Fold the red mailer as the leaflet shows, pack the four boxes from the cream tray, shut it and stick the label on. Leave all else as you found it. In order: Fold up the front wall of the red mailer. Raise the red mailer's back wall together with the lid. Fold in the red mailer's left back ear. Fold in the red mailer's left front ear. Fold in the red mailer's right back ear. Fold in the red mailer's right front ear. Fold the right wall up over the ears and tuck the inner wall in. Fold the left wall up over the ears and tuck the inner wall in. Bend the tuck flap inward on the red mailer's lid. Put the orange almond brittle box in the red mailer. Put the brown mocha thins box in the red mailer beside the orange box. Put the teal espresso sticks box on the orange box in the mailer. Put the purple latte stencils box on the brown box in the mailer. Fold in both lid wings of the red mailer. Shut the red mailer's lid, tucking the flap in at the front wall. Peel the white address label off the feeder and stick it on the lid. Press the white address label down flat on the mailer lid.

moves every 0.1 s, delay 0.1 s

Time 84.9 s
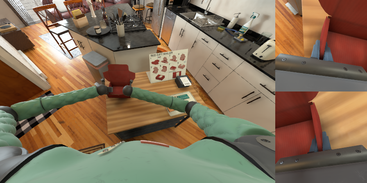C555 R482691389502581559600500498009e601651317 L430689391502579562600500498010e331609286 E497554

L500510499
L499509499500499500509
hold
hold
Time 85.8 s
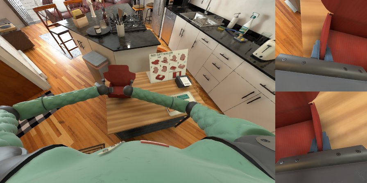C555 R485691388502580559600500497009e605651315 L432691390502580560600500498009e334611288 E497554

R528501495e524494494 L526501494
R528501494e523494493 L527502494
R527501495e522495491 L526502494
R525501496502500500510e520495492 L523502495
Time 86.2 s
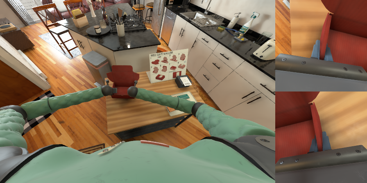C555 R493691386502580560600500497009e612649313 L441690388501580560600500498009e337615290 E497554

R516499499 L515502497
R507496502502500500521
R501489501500500500500
R500479496498500499500
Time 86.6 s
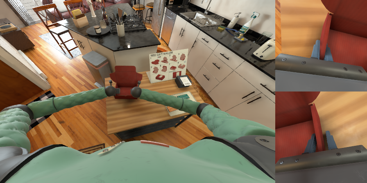C555 R499690385501580560600500497030e617647311 L446691387501580559600500498009e340617292 E497554

R501466488496498499500e501491511 L502501499
R502457481493495497500e503486515
R504451477490488493500e505478521
R504448475488481489504e505471528 L502502499502499500500
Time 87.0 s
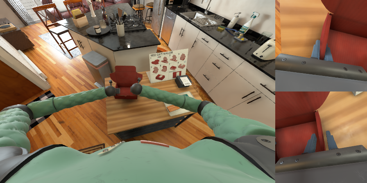C555 R499678381501583556600498501030e619644314 L447690387502580560600500497009e340617292 E497554

R503448479489476487500e503467532
R499448483491473486506e499465535 L501502500
R494449491493471486500e494463537
R491450497495470486500e490461538
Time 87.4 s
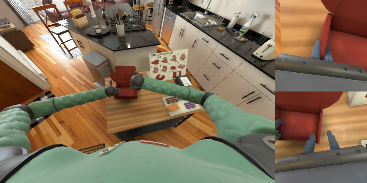C555 R500657373501590544593483533036e621631326 L447691387501581559600500498009e340617292 E497554

R489450500497470486500e489459537
R489452501497470487504
R489456505496471488500
R489461511494472489500e488460529
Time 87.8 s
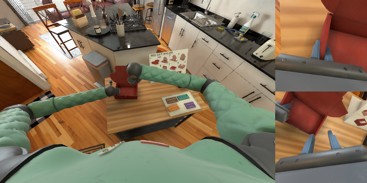C555 R495635373501592539562469572040e616611344 L447691387501581559600500498009e340618292 E497554

R488472526490474492500e491450530
R487484540485478495503e488455526
R487491549482481497500e482471520
R486493549482482498500e474483517
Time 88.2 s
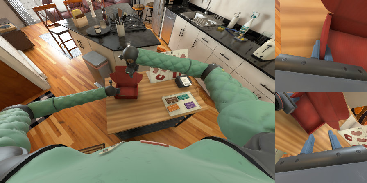C555 R490626383500596526532475591043e612596353 L447691387501581559600500498009e340617292 E497554

R487493549483482498500
R488493546484482498500
R493495530489489499500
R498497510496496500500
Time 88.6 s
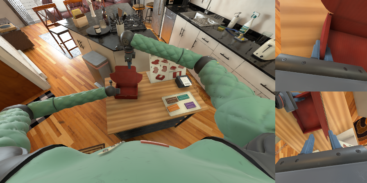C555 R484623403500600500506500600043e601589359 L447691386501581559600500498009e340617292 E497554

hold
hold
hold
hold
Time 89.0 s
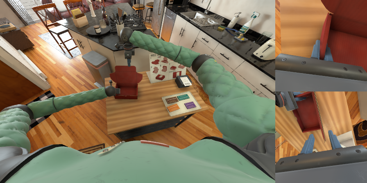C555 R483623406500600497502503600043e599588360 L447691386501580559600500498009e340617292 E497554

R501500499
hold
R502499499
hold
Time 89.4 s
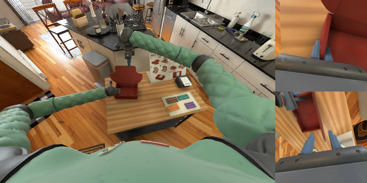C555 R483623406500600497502503600043e599588360 L447691386501581559600500498009e340617292 E497554

hold
hold
R501517500494500500493
R501534501488500500469
R501541500489500500500
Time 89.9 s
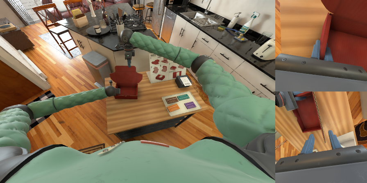C555 R483628406500600491502509600043e598589360 L447691387501580560600500498009e340617292 E497554

R501531498495500501473
R501518496 L501501499
R501505497500500500494
hold
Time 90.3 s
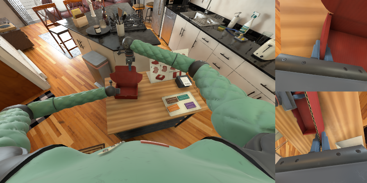C555 R484639406500599484502516599002e597596357 L447691386501581559600500498009e340617291 E497554

R501499498502500500500
R501500498513500500500
R501500497524500499500
R501500496530500499500
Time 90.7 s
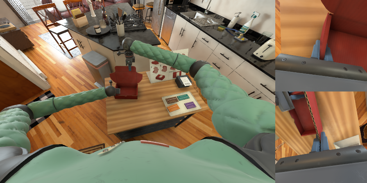C555 R483639405500600495502505600002e598596357 L447691386501581559600500498009e340617291 E497554

R501500497532500499500e515495497
R501502499532500499500
R501503502533501499500
R501504502532501498500
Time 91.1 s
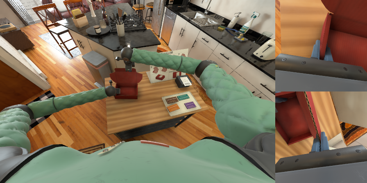C555 R483639405500592538502462592002e605594356 L447691386501581559600500498009e340618292 E497554

R502504503532501498500
R502505504532501498500
R501506505531501498500e496509498
R501507506531501499500e493511498
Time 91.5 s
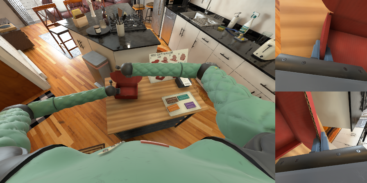C555 R483641406501565576502424565002e608597354 L447691387501581559600500498009e340617292 E497554

R501507505531501499500e490513498
R501507505531501499500
R502507504530501499500
R502507503530502499500e483516499
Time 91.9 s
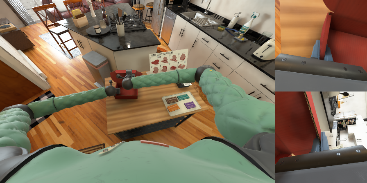C555 R483643409501525597501403525002e606601353 L447691387501581558600500498009e340617292 E497554

R502507501528502499500e481513501
R501505500518502499500
R501502499504501500510
R501497493487501500509
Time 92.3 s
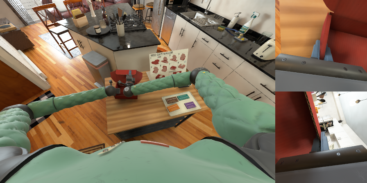C555 R483645410502492600500400492002e601606353 L447691386501581559600500498009e340617292 E497554

R501493486474501500517e511494499
R501489480467501501500e512491500
R501484479467501501513e510489501
R500481476468501501500e507489502
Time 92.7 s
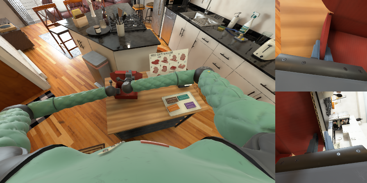C555 R483642404502527596501404527026e605603352 L447690387501581559600500498009e340617292 E497554

R500478474469500501500e504488503
R501471470474500501500e502489504
R503465467478500500506e501489505 L501501500502500500510
R516466470476500500500e512488500 L501500500
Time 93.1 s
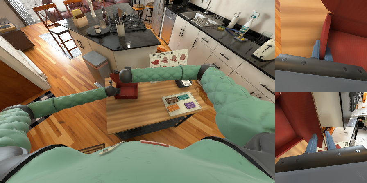C555 R483632392502563578502422563031e608599353 L447691386501581559600500498009e340617292 E497554

R531475477473500501505e528489492 L502497501503501500521
R545494477475497502500e545495480 L503489498501501501500
R553514473480494502506e557502469 L503480494499500501500
R559528470484493503500e566505458 L501466489495500500500e493484507
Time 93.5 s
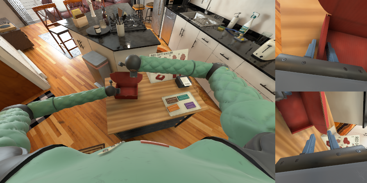C555 R497626382498586551500449586042e619595350 L448688386501581559600500497030e341617292 E497554

R559533470487492503505 L499458484491501500504e491477509
R560536468487491503500 L498453485486504502500e492471515
R560536468487491504505 L497456487482509505504e496469521
R560535469487491504500 L496461492483518508500
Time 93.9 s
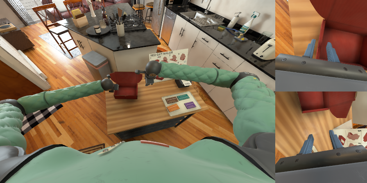C555 R520640369489594533491466594052e646595331 L446672381502588547600501494038e336608295 E497554

R560536469487491504505 L496467496487526509503
R559535469487491503500 L495470498489529510500
R559535468487492503505 L494471499490530510500
R558533468488492504500 L492472501491530507500
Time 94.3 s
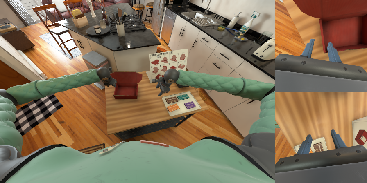C555 R547657355481597511478485596062e673588300 L444657379502596528588511453041e333593302 E497554

R560535468488491504504 L489471505492531505500
R554533471489492503500 L487472509494531502500e495476505
R549532474491494502500 L486473513495531499500e494477503
R542531478 L483473516495532497500
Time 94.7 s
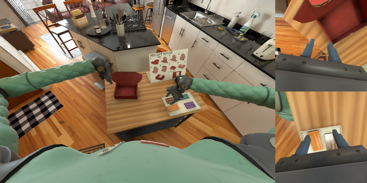C555 R568670345476597495469497595066e682582285 L440647382507598518562509422041e330585304 E497554

R533529483498499500500 L482475517495532496500
R518518490 L485478519495530495500
R506505496 L489485522494526494497
L495495528492521495497
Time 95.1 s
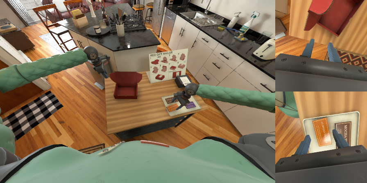C555 R579679339475597492467500595066e687577275 L434638390518598505524500403041e328578304 E497554

L502505533490516495500
R499499500 L507510536489513496500e534509540
L508511535489510496500e535507539
L505506521494506498500e525506526
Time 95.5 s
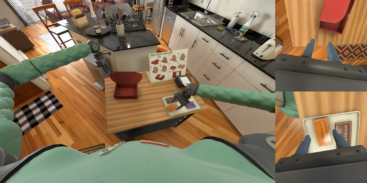C555 R580680339475597492468500595066e687578274 L435640404524596485501485401038e337579314 E497554

hold
hold
hold
L499499499
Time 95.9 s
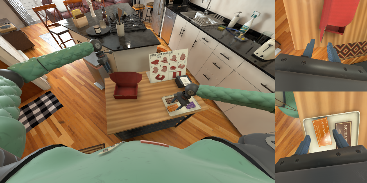C555 R579680338475597492468500595066e687577274 L436642407525595481497481402038e341580319 E497554

hold
R499499501 L499501501
R498499501
L498500499
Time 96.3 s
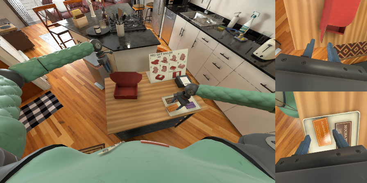C555 R579680339475597492468500595066e687577274 L435642408524595481497481402038e342581320 E497554

hold
hold
hold
R500513499
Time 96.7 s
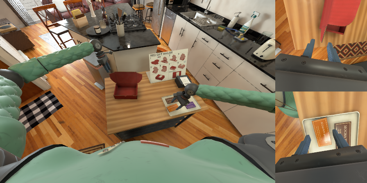C555 R579680339475597492468500595066e687578274 L435642408524595481497481402038e342581320 E497554

R501526499
R501525499
R501516500
R500511499
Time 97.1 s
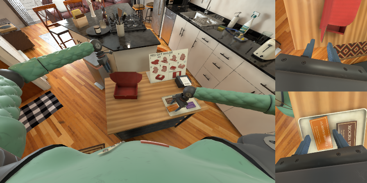C555 R580688339475597492467500595066e686581275 L435642408524595481497481402038e342581320 E497554

R499509499500499500488e496506509
R499505499
hold
hold
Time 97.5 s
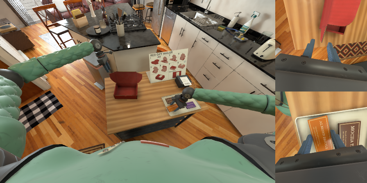C555 R580692339475596491467500594054e685582277 L435642408524595481497481402038e342581320 E497554

R499498499500500499488
hold
R499496499
R496483500
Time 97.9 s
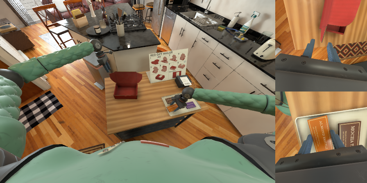C555 R580691339476597491467500594053e685582277 L435642408524595481497481402038e342581320 E497554

R491467502
R482456505501501500500
R471453509500503500500
R458463514500511500500
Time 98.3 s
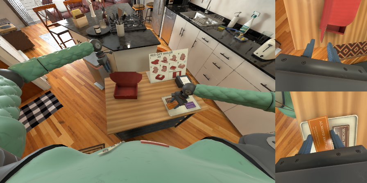C555 R575678341476597492468500595053e685580277 L435642408524595481497481402038e341581320 E497554

R448476518500519500500
R438488522500527500500e470532547
R433495525500532500500e462539551
R431498525500534500500e455543551
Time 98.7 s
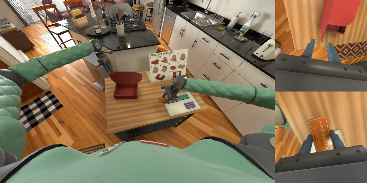C555 R553670349475597499497500600053e678588291 L435642408524595481497481402038e342581320 E497554

R429499525501535500500e448547550
R430499524501535500500e443546548
R429499525501536500500e436546548
R431499525501535500500
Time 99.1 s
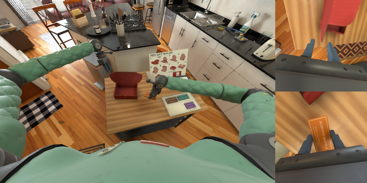C555 R524670360478597511546500589053e658605310 L436642408524595481497481402038e342581319 E497554

R433499525501534500500
R433499525501535500500
R433499524500535500500
R432499523500535500500e415531528
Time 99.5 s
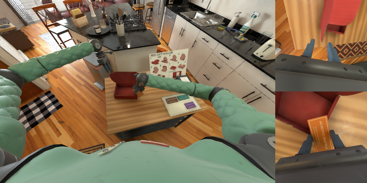C555 R496670371486597521583500556053e630622326 L436642407525595481497481402038e342580319 E497554

R435499523501535500500e415524524 L501498499
R434499524501535500500e412521519
R439499522501533500500e415517513
R460498514501521500500
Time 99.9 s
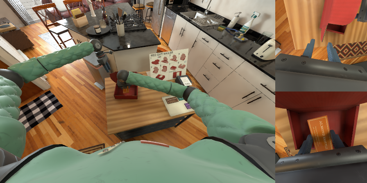C555 R469670381498597525600500509053e596634335 L436642407525595481497481402038e343580319 E497554

R488499504
R502499500
hold
hold
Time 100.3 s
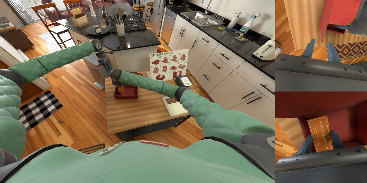C555 R463670383501597526600500497053e583636337 L437642407525595481497481402038e344580319 E497554

hold
R500499499
hold
hold
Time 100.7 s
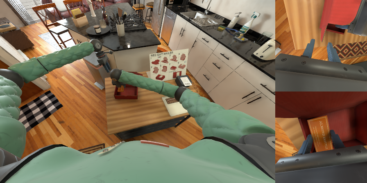C555 R462670383501597525600500497053e582636337 L436642407525595481497481402038e343580319 E497554

hold
R502517499
R502535499
R501545498e497513489
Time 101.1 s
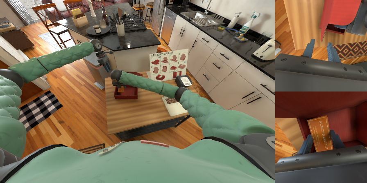C555 R462675383501597525600500497053e583637336 L436642407525595481497481402038e343580319 E497554

R501540499e497511491
R501530499e496508493
R501520498500501501510e496506495
R501508499500501500503
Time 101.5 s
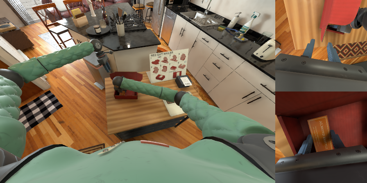C555 R462690383501597525600500497053e583642332 L436642407525595481497481402038e343581319 E497554

R501502499500500500514
hold
hold
hold
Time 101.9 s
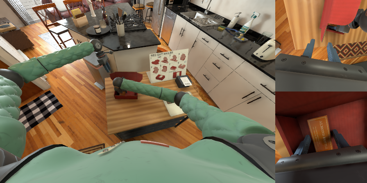C555 R462692383501597525600500497067e583643331 L436642407525595481497481402038e343580319 E497554

R501495499
R501481499
R501465499
R504454499500498500500
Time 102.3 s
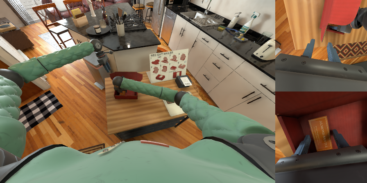C555 R462687383501597525600500497067e583642332 L436642407525595481497481402038e343580319 E497554

R512454497500495500500e510483513
R532466494500485500500e536480508
R553483490500475500500e562479499
R566495487500469500500e576478490
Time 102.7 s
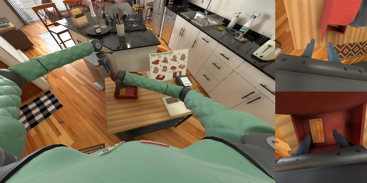C555 R474672381496597525599500517067e598634335 L437642407525595481497481402038e344580319 E497554

R571497486500467500500e580473484
R571498485500467500500e578470479
R571499485499466500500e576467475
R570500484499466500500e572465472
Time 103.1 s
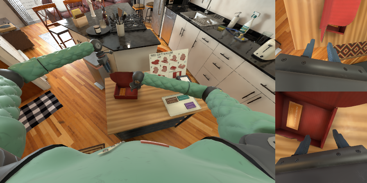C555 R498671376486596522584499555067e622625329 L436642407525595481497481402038e342580319 E497554

R570499485499466500500e567462469
R572499485500466500500e564460465
R571498485500467500503e558459464
R572499484499467500500
